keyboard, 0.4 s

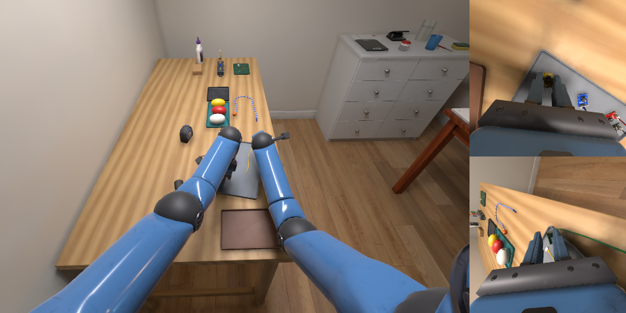R 124 659 718, 14 68 72, 50 59 -64, 22. L -61 688 534, -20 98 -3, -18 -1 98, 21. Camera 707, 0 72 70, 100 0 0

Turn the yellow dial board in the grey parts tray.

L> z15
